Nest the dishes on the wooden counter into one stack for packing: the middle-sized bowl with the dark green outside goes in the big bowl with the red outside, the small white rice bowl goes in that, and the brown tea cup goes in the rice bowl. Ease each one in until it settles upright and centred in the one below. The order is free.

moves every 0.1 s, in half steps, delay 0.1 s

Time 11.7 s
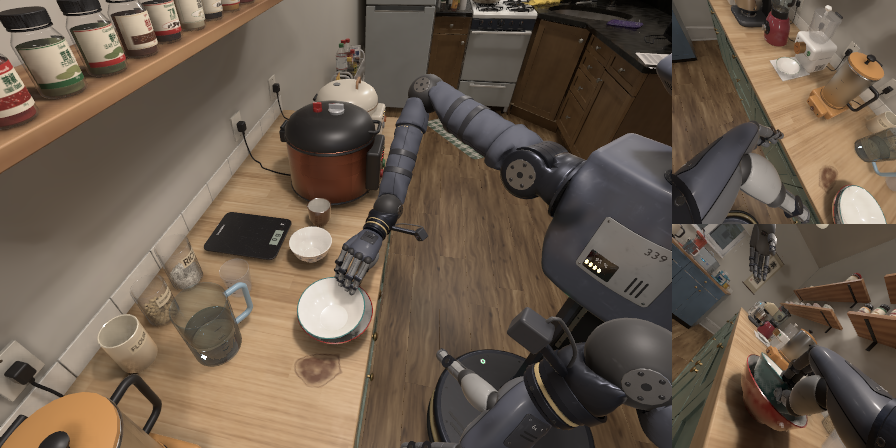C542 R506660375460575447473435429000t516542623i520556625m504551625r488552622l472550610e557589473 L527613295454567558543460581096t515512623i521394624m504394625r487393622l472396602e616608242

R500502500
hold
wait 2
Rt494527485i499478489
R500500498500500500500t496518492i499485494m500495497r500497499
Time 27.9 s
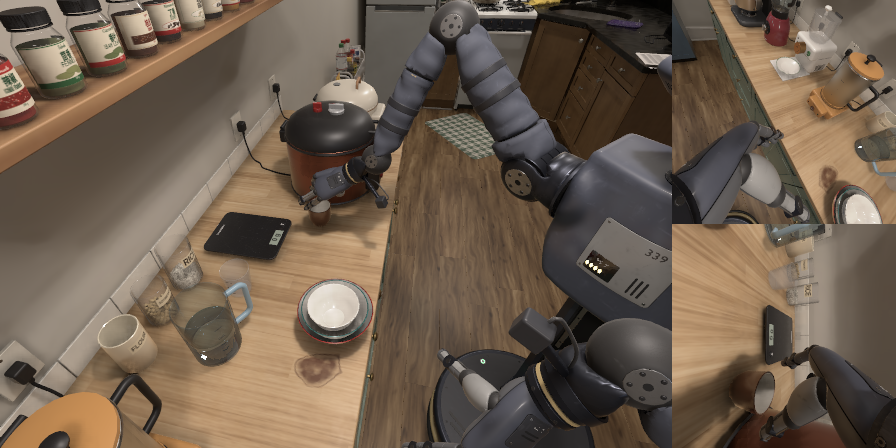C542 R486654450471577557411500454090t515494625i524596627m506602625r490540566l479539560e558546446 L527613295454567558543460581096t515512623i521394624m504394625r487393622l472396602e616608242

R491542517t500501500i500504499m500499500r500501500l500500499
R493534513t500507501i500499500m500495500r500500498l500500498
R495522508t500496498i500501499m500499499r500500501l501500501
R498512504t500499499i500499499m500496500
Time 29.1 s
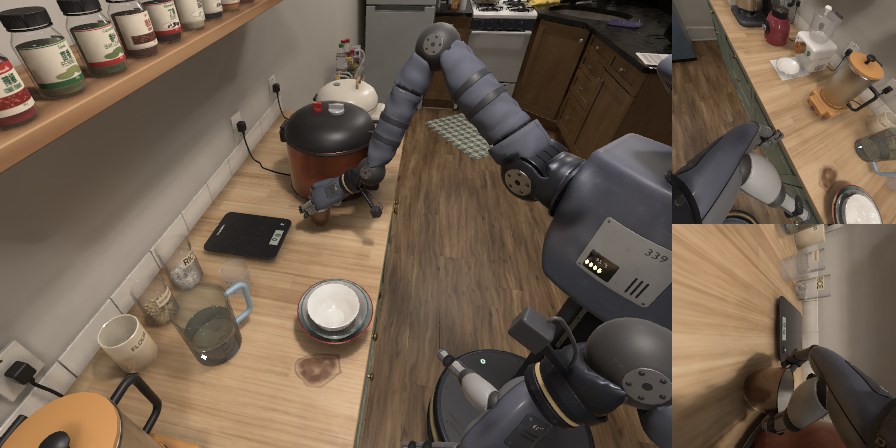C542 R484665454471577557411500454075t515503625i524593626m506592625r490540566l479539559e554556454 L527613295454567558543460581096t515512623i521394624m504394625r487393622l472396602e616608242

Rt500503499i500494500m500495500
Rt500504500i500494500m500495500
Rt500505500i500495500m500499500
Rt500505500i500495500m500501500
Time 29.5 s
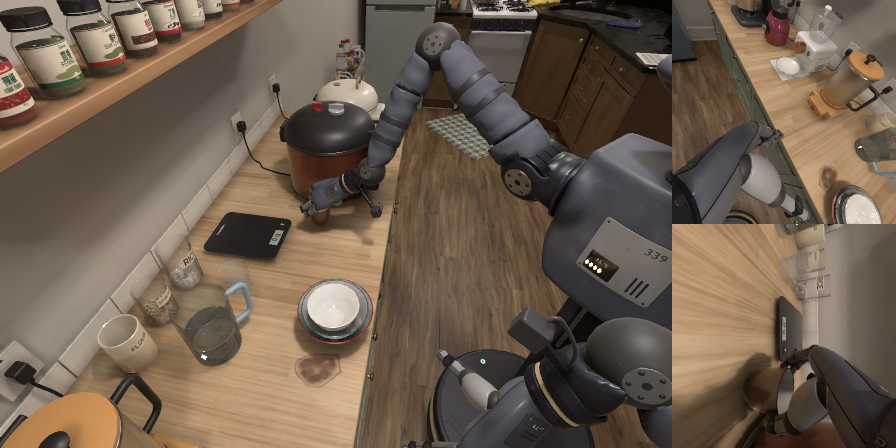C542 R484665454471577557411500454066t515505624i524587625m506586625r490540567l479539560e554556454 L527613295454567558543460581096t515512623i521394624m504394625r487393622l472396602e616608242

Rt499500500i500495500
Rt500504500i500498500m500497500r500500499l500500499
Rt500512500i499494500m500493499r500500497l500500497
Rt501521499i499491500m500490499l501500497
Rt501522498i499490499r500500497
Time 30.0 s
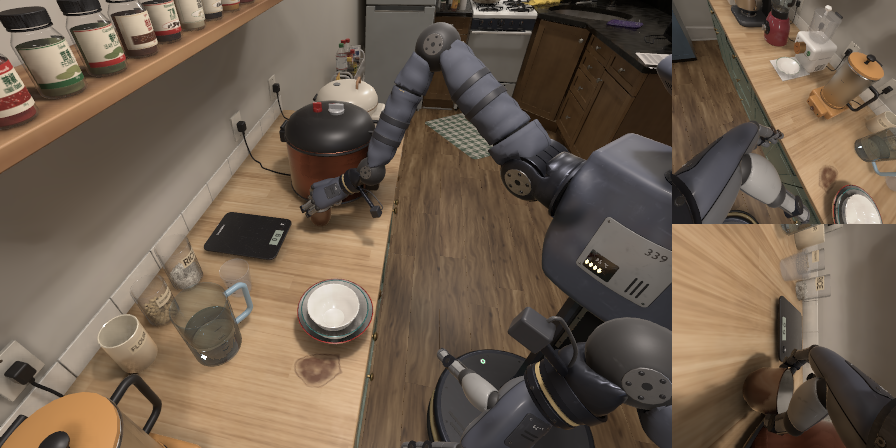C542 R484665454471577557411500454064t515506624i524585625m506585625r490540565l478539559e554556454 L527613295454567558543460581096t515512623i521394624m504394625r487393622l472396602e616608242

Rt501522498i499489499m500489498r500500497l501501497
R500498500r500500497
R500494500r500500497
R500486500r500500497l500500498
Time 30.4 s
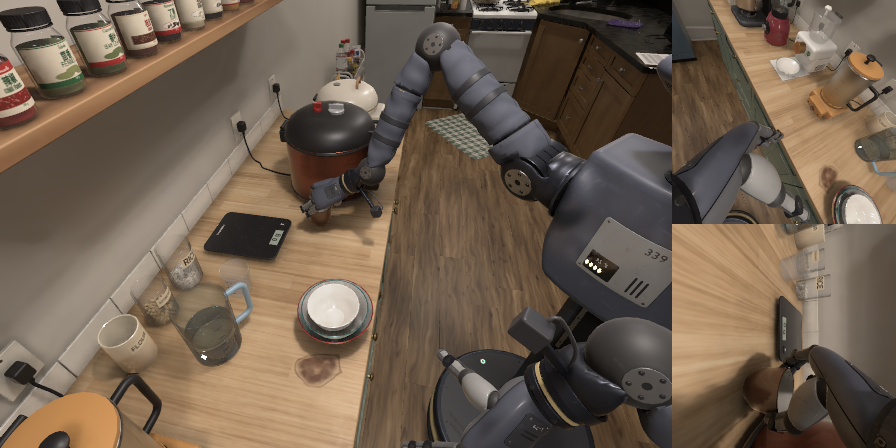C542 R484665454471577557411500454062t515508624i524584625m506585625r490540561l479540555e554556454 L527613295454567558543460581096t515512623i521394624m504394625r487393622l472396602e616608242

R502468498
R502452494r500501497l500500498
R503434488500498500500e528446466
R505426482500496498500e538444467
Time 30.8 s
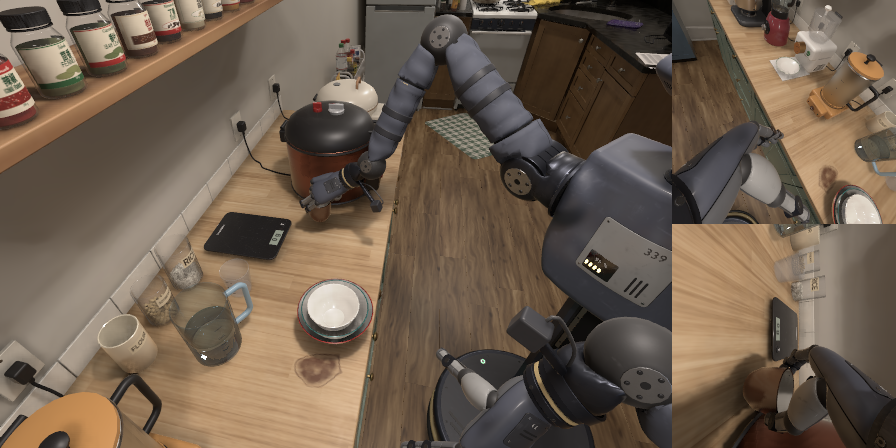C542 R484659453471577557411500454062t515508624i524584625m506585625r490540558l479540553e557551452 L527613295454567558543460581096t515512623i521394624m504394625r487393622l472396602e616608242

R506430466500492500500r500501499l500501499e545456485
R509446449500484500500e544474501
R511466431500476500500e537492518
R514482415498470500500r499501499l500501499e526508530
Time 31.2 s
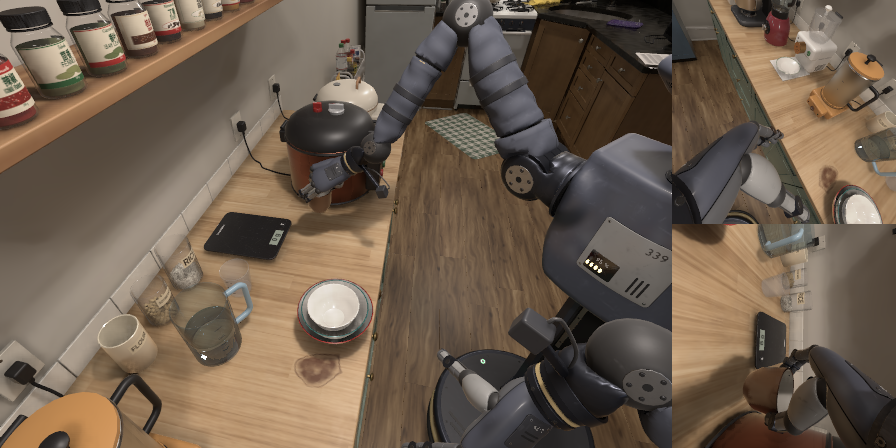C542 R485644446467577554415500448062t515508624i524584625m506585625r490542557l478541552e566542448 L527613295454567558543460581096t515512623i521394624m504394625r487393622l472396602e616608242

R516492405500466500500e510512523
R515498401500464500500e497510510
R515500399500464500500e488508503
R517498399500464500500e484508499
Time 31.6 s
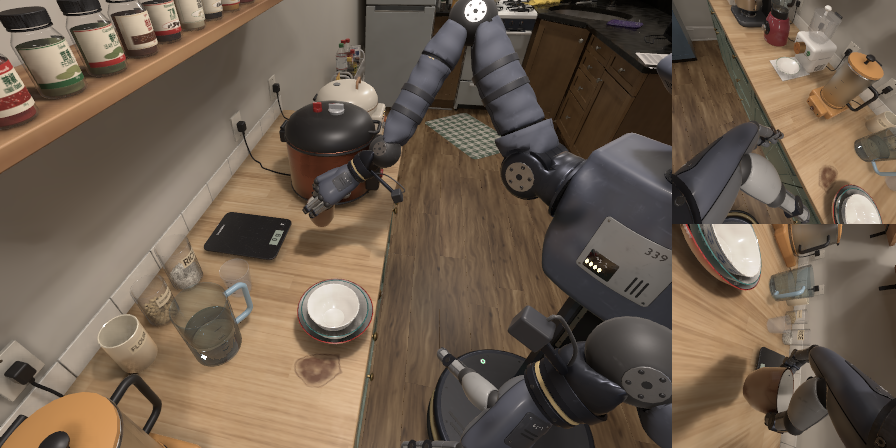C542 R488642426455577545430500429062t515508624i524584625m506585625r490542556l478542551e569543452 L527613295454567558543460581096t515512623i521394624m504394625r487393622l472396602e616608242

R517498401498464500500e480508495
R517500401498462500500e475510492
R515500399498462500500e471512488
R515500401500464500500
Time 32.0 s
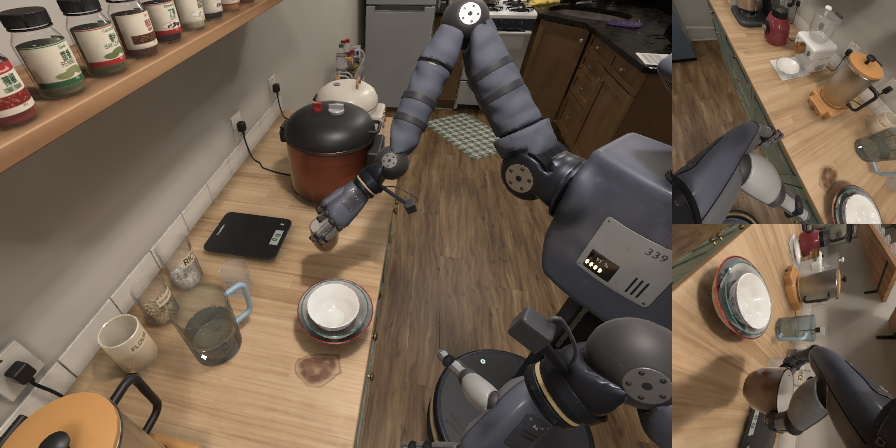C542 R491642403444577531452500412062t515508624i524584625m506585625r490542556l478542551e564545451 L527613295454567558543460581096t515512623i521394624m504394625r487393622l472396602e616608242

R515498401500464500500
R514498403498464500500
R512498413498466500500
R511498427498472500500
